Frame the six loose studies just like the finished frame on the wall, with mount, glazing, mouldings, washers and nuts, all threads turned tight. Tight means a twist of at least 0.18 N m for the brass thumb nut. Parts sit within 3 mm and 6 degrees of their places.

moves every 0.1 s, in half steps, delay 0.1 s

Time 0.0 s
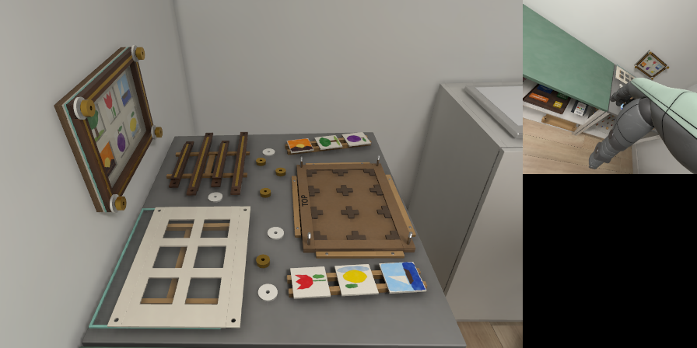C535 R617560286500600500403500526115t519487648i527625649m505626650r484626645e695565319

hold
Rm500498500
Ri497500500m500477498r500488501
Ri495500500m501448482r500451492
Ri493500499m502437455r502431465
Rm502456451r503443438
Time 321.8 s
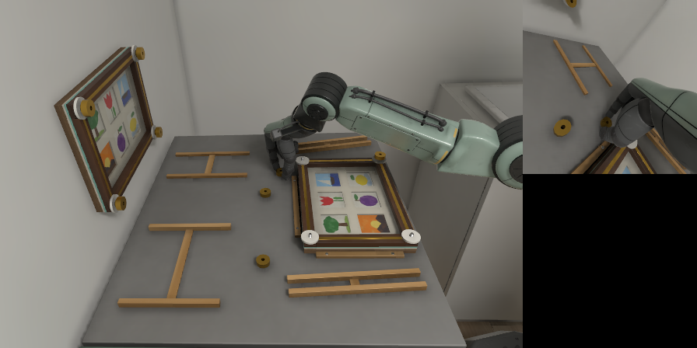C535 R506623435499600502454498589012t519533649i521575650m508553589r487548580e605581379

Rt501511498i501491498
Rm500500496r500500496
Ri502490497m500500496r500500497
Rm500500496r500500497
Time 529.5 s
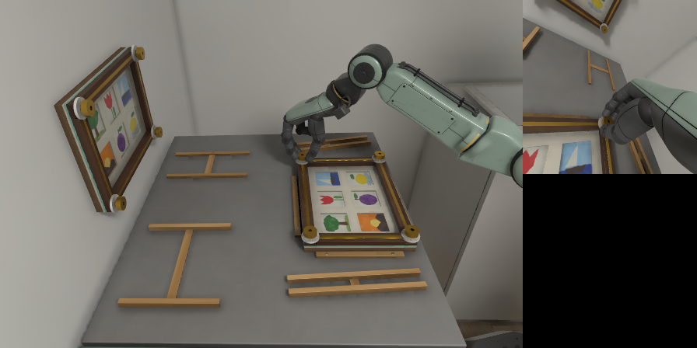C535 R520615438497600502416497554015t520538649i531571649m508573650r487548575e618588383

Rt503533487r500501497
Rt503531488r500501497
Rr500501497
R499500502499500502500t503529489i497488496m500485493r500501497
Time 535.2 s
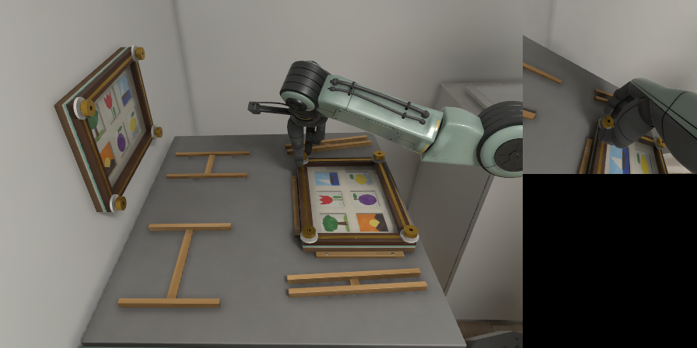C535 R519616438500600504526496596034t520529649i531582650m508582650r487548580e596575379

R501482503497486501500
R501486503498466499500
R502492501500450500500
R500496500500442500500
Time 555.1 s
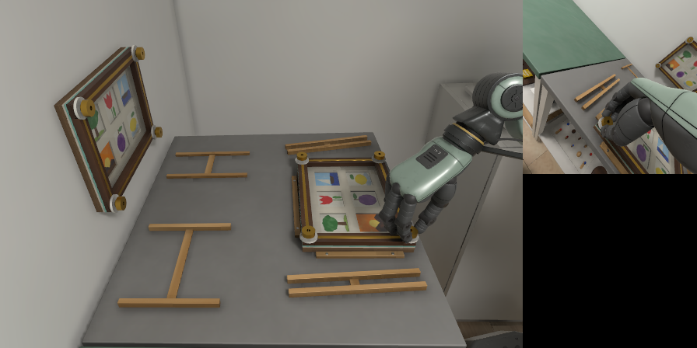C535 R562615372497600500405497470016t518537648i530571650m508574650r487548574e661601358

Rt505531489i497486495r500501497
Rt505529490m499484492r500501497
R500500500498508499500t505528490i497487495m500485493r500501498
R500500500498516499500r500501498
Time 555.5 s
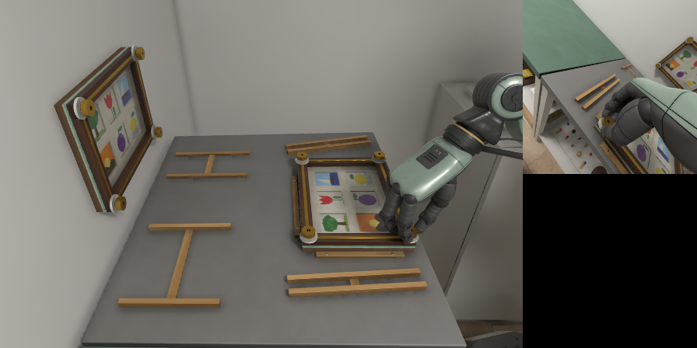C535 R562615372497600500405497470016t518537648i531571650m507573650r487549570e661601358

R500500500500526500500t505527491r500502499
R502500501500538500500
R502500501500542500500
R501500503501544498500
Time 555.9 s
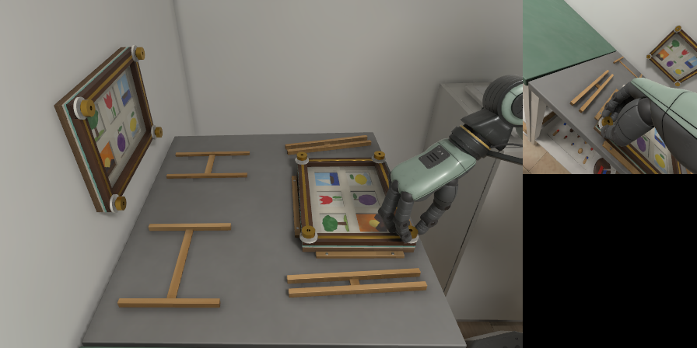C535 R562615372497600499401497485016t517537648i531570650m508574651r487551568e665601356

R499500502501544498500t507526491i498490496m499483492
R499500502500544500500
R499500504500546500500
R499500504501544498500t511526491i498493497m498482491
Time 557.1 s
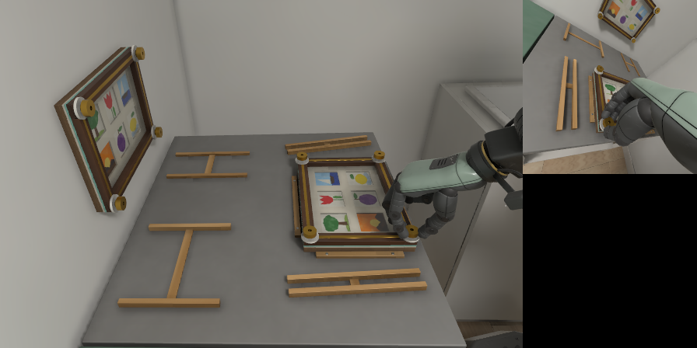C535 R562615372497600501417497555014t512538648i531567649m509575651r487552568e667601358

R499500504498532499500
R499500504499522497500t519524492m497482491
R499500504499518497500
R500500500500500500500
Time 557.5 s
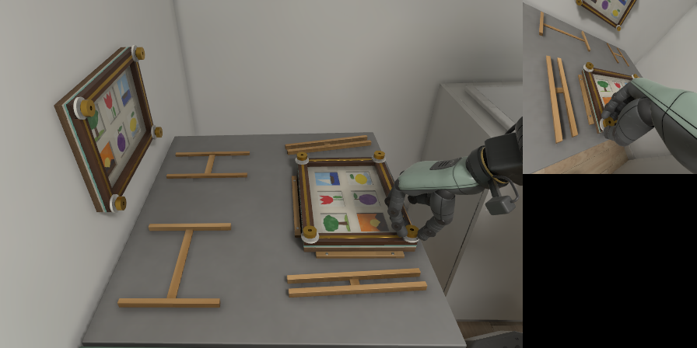C535 R562615372497600502430497572014t512538648i531567649m509575651r487552568e663601358

Ri498496499
Rt494519493i499494498m501486494
Rt490512496i499495498
hold
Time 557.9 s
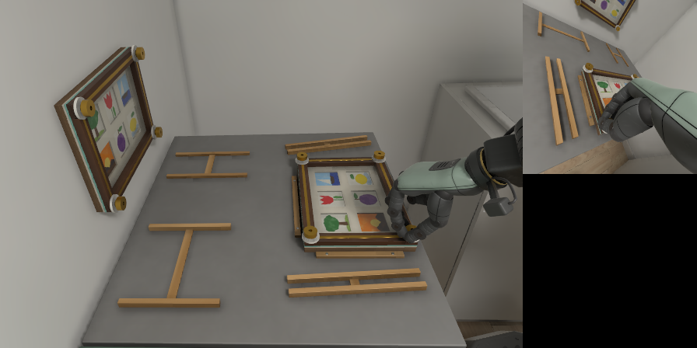C535 R562616372497600502430496571001t532548645i530564648m507573650r487552568e663601358

R502500501500500500500
Rt492513495
hold
hold
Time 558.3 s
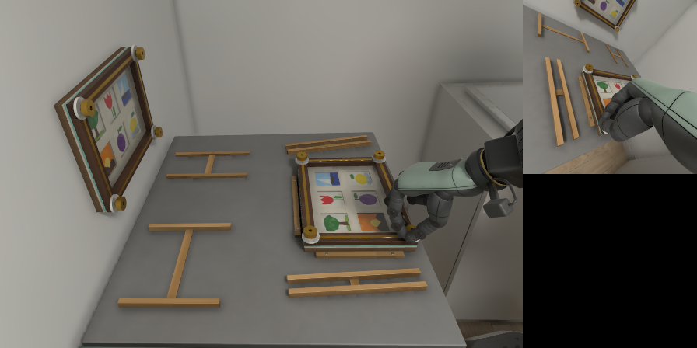C535 R561615371496600502430495572001t530548646i530564648m508573650r487552568e663601358

hold
R500500500500500500500
hold
R502500501
hold
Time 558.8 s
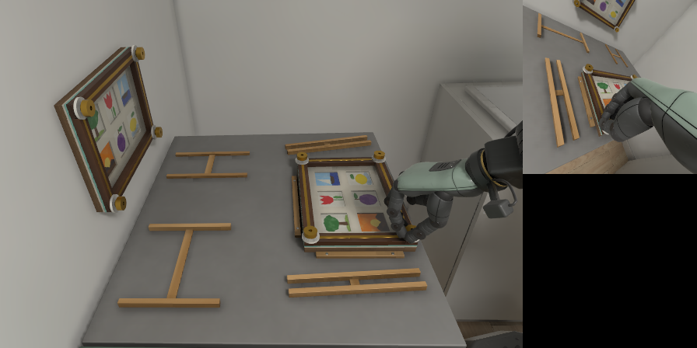C535 R561615371495600503431495572001t529548646i529563648m508573650r487552568e663601358

R500500500500500500500
hold
Rt493514495i499495499m500487495
Rt493513495i499496499
Rt495513495
Rt493506497i500502499m499492496r500499502
Rt491492500i501512501m499502498r500499506
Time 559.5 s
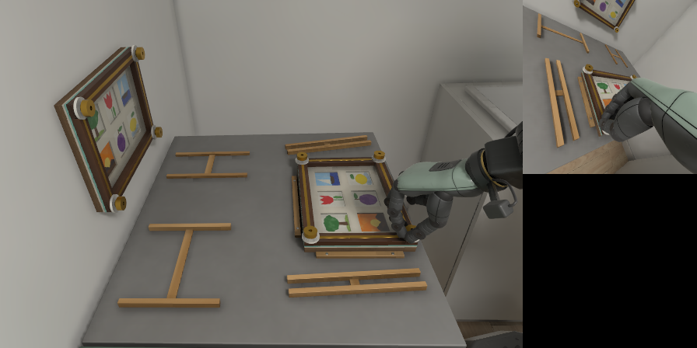C535 R561615371495600503431495572001t529548646i529563648m509573651r487552568e663601358

Rt491483502i502519502m500509499r500497511
Rt491482503m500510500
Rt493485502m500508501
Rt497494500m500503500r500500502
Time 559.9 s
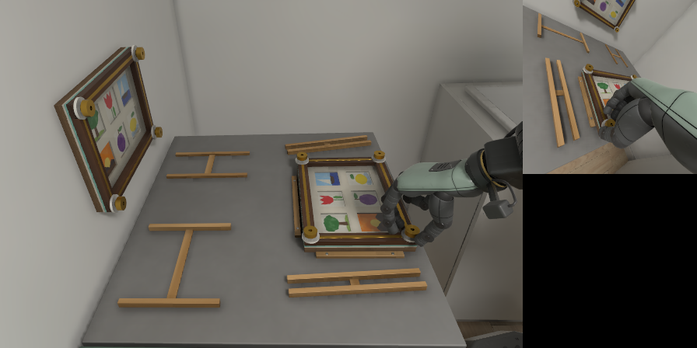C535 R561615371495600503431495572028t521533648i531580650m508580649r487548578e663601358

Rt500501500
Rm500499500
hold
hold
hold
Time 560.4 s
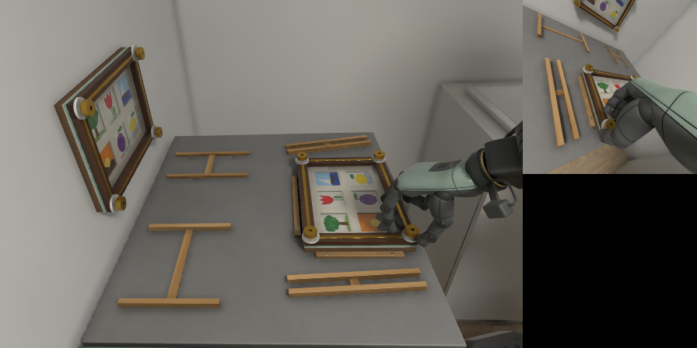C535 R561615371495600503431495572034t519530649i531583650m508582650r487548580e663601358

R503494502499498497500
R507488504498496496500
R507484504499486497500
R506484502498474499500
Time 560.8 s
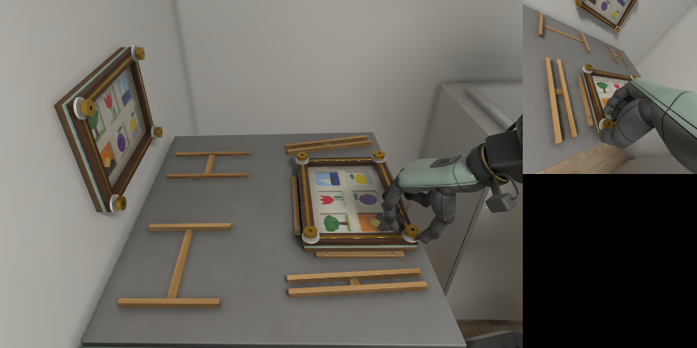C535 R562614372497600502430497571034t519530649i531583650m508582650r487548580e663601358

R505490503498460499500
R505498503501448498500
R505502503501444498500
R505502503498448499500
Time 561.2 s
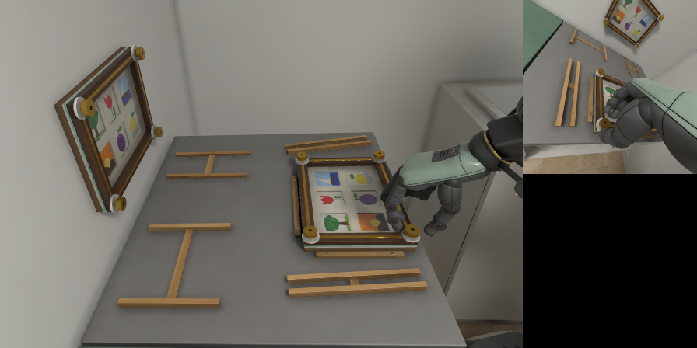C535 R563612372498600501412498547034t519530649i531583650m508582650r487548580e666601357

R503506502500458500500
R503512502500472500500
R502514501500486500500
R500512500
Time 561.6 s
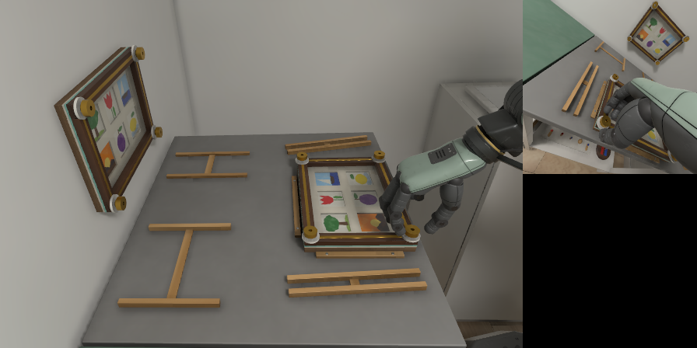C535 R564614373498600500401498516034t519530649i531583650m508582650r487548580e668601356

R500506500
R500502500500500500500
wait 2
R498498499
R497498498499500502500
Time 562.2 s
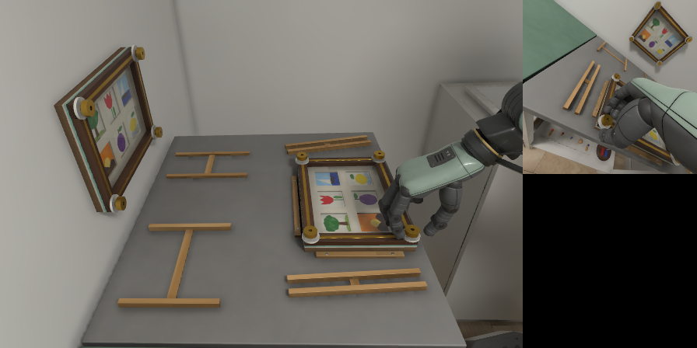C535 R564615373498600500401498514034t519530649i531583650m508582650r487548580e669600356

R496500499
R496500499
hold
hold
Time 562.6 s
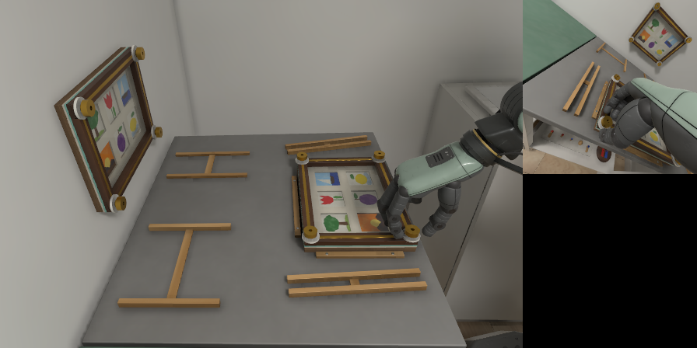C535 R563615372498600500401498514034t519530649i531583650m508582650r487548580e668601356

hold
Rt501503500i500497500m500497500
Rt501507500i500493500m500493500
Rt500510500i500490500m500490500
Rt500511500i500489500m500490500
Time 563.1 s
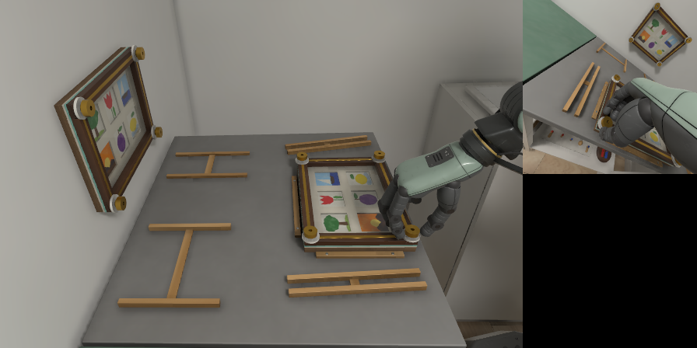C535 R563615372498600500401498514024t520534649i531578650m508577650r487548580e668601356

Rt500506498i499498499m500498499r500500499
Rt502519493i498495497m500494496r500500497
Rt503527489i498491495m499490493r500500496
Rt503528489i498489496m499488494r500500496
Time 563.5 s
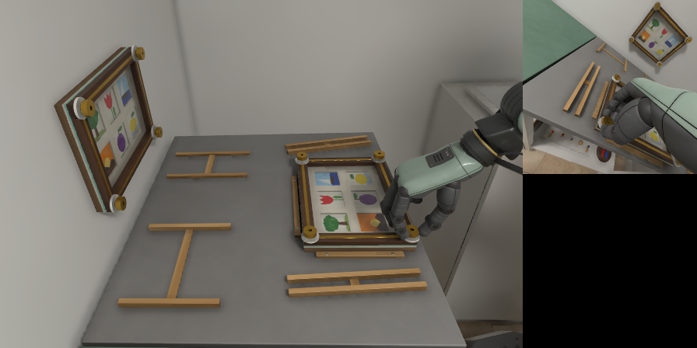C535 R563615372498600500401498514016t520539648i530573649m508574649r487548578e668601356

Rt503529488i498487495m499487494r500500497
Rt503530487i497486494m500487493r500500497
Rt503532486i497483494m500484493r500500497
Rr500501497
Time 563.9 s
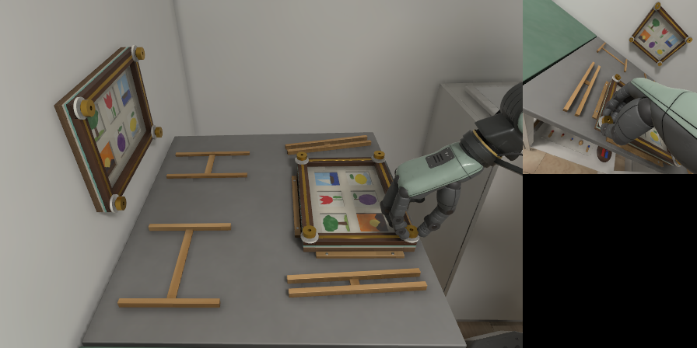C535 R563615372498600500401498514014t520541647i530573649m507573648r487549573e668601356

Rr500501497
R499498502502504501500
R499498502502508501500t502532486r500501497
R499498502500516500500
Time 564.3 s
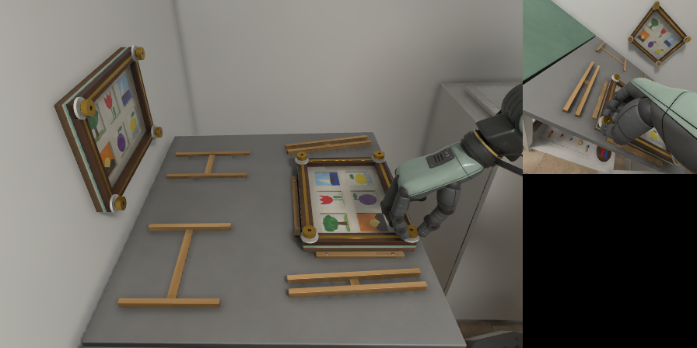C535 R563615372498600500401497516014t520540648i530573649m508573649r487550570e669600356

R499498502500524500500
R499498502500530500500r499502499
R499498502500534500500
R501498503500534500500
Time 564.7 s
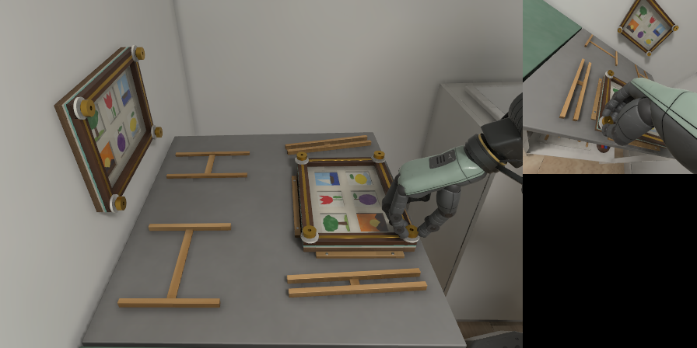C535 R563615372498600500406498535013t517540647i530572649m508573649r486552568e669600357

R499498504500534500500t508533486m499483492
R499498504500534500500
R499498504502536501500
R501498506502532501500t512532487i498487495
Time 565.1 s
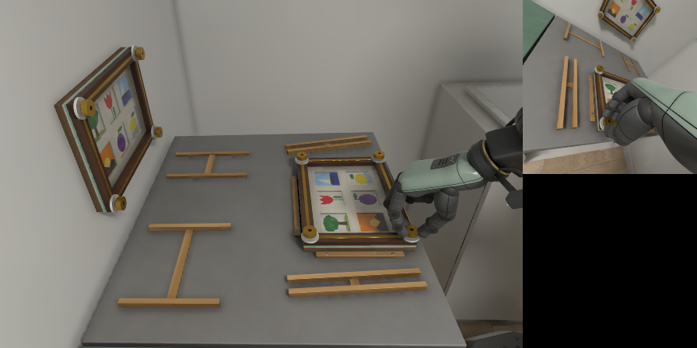C535 R563615372498600501416498554012t513541647i531570649m507574649r486552567e667601358

R503498507501522498500
R500500500500494500500t516531488i497489496
R500500500
Rt516532487
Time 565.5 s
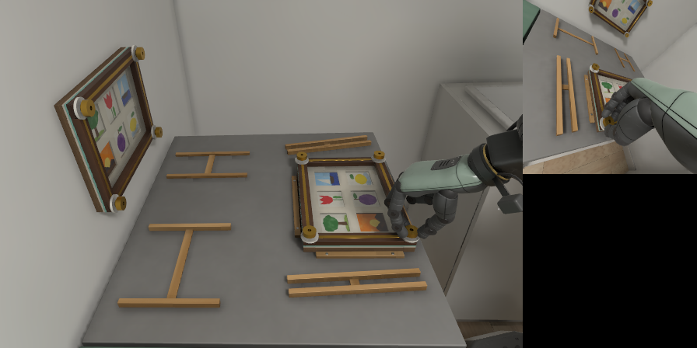C535 R563615371497600501421497561012t512541647i531569649m507574649r486552567e666601358

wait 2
Rt512523492i498491496m500487494
Rt504507498i499497499m500496498
Rt500499500i500501500m500501500
hold
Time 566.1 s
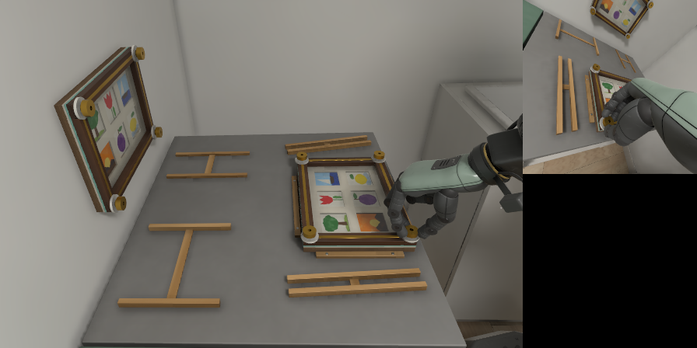C535 R563615371497600501420497560013t512540647i532570649m507574649r486552567e667601358

Rt501500500i500501500
Rt501500500i500501500m500501500
Rt501497500i500504500m500503500
Rt504492500i500509500m500508500r500498504
Rt506491501i500512501r500499506
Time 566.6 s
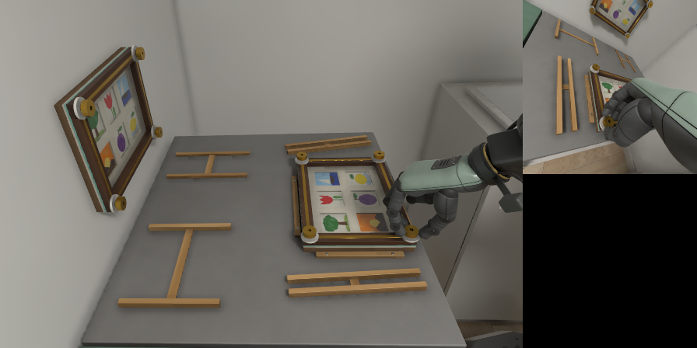C535 R563615372497600501421497561020t512537647i532574649m507578649r486552568e666601358

Rt505494501i499508501m501504500r500499506
Rt503498501i499503501m501500500r501499506
Ri499499500r501498505
Rt501501500r500498505
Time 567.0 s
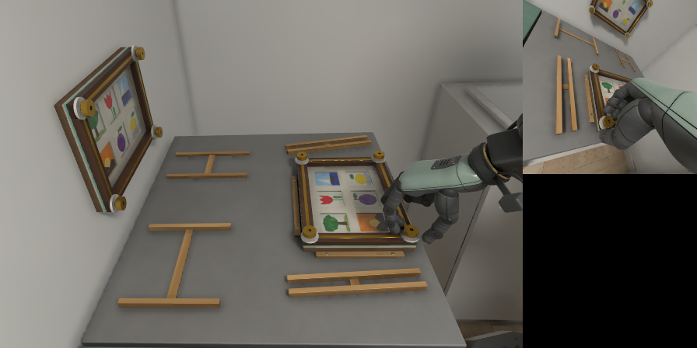C535 R563615372497600501421497561035t518529648i531583650m508583649r486550576e666601358

Rr500499503
Rt501500500
R500498500
R497492501
R490482501
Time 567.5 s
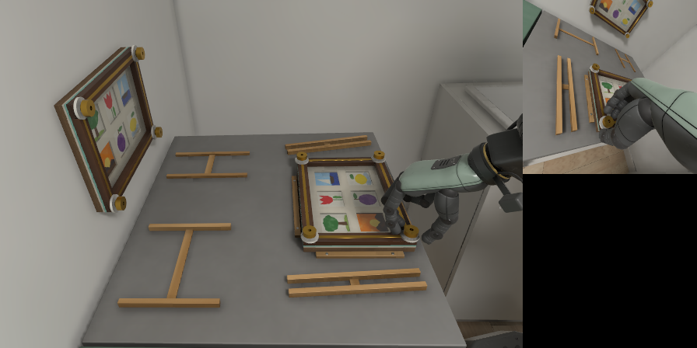C535 R563615372497600501421497561034t519530648i531582650m508583649r487548580e666601358

R470472502500494500500
R445468504500488500500
R419474506501484498500
R402484506501480498500
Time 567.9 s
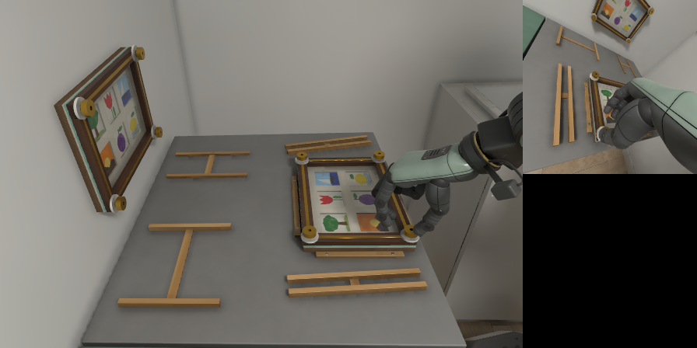C535 R556610372497600501418497558034t519530648i531582650m508583649r487548580e657601358

R395494506500478500500
R395500506499478502500
R397506506499478502500
R405510506502480501500
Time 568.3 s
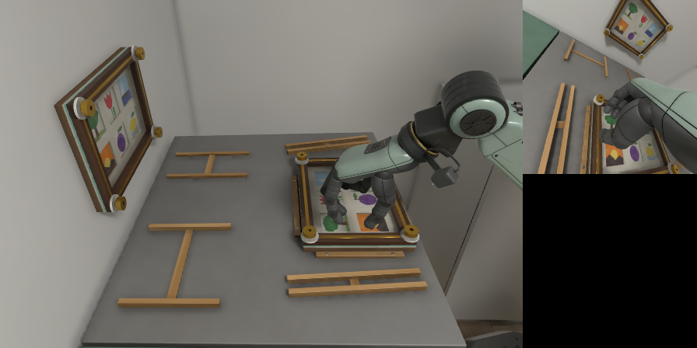C535 R534608374498600501410498544034t519530648i531582650m508583649r487548580e636598359

R429514505501486503500
R455512503501492503500
R480508501501496503500
hold
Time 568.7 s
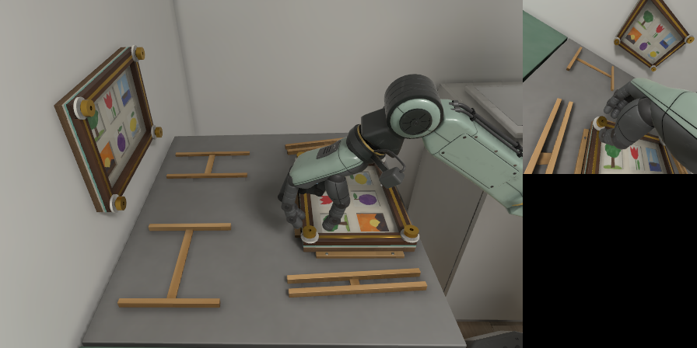C535 R517611375499600501406498533034t519530648i531582650m508583649r487548580e624594361

hold
hold
R501508498
R502518494499498502500
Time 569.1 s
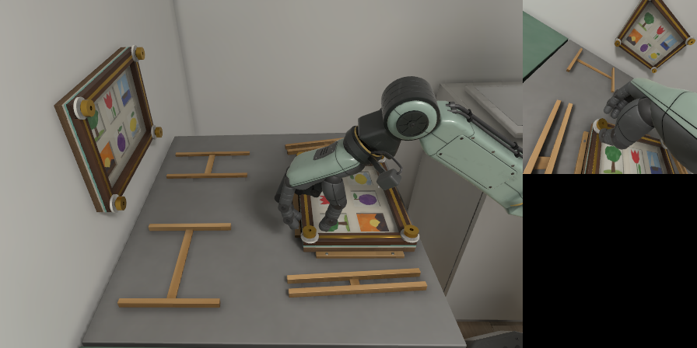C535 R517611375498600501405498532034t519530648i531582650m508583649r487548580e624594361

R502520494
R499516497500498500500
R500510500
hold
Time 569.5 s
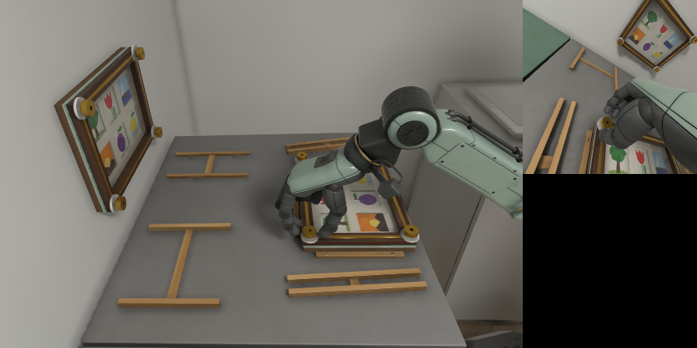C535 R517615374497600501405497531034t519530648i531582650m508583649r487548580e626595361

hold
hold
Rt500502500i500497500m500497500
Rt500506500i500494500m500494500
Rt500509500i500491500m500491500
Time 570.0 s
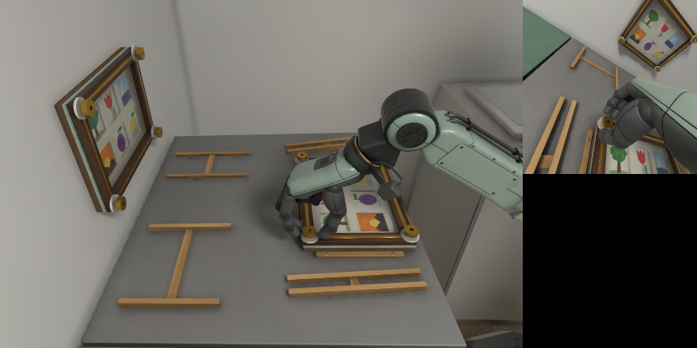C535 R517615374497600501405497531033t519530648i531581650m508582649r487548580e626595361

Rt500511500i500490500m500490500
Ri500495500m500495500
Rt501500500i500499500m499500500
Rt502513496i498494498m499494497r500500498
Rt503526490i497487495m499488494r500500496
Rt504533486i497483493m500485493
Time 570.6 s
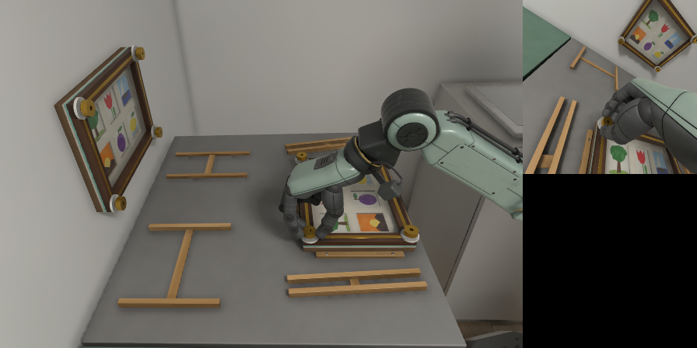C535 R517615374497600501405497531018t519537649i531573650m508574650r487548580e626595361

Rt504533486r500500496
Rt505535485i497482493m499484493r500500497
Rr500500497
Rt504534486r500501497
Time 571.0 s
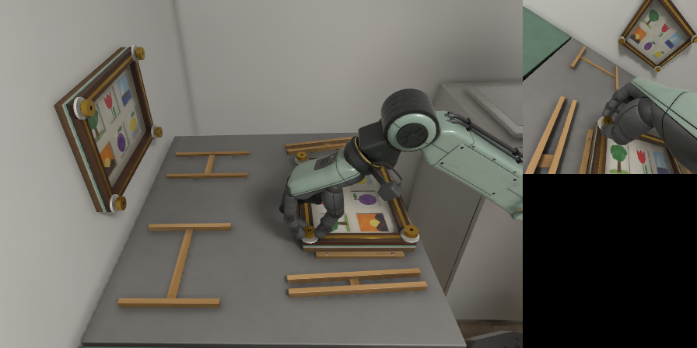C535 R517615374497600501405497531013t519539648i531572650m508572649r487549574e626595361

Rt504533486m500485493r500501497
Rt504532487i497483494m500486494r500501497
R500498500500504500500t504530488i497484494m500487494r500501497
R500498500500508500500
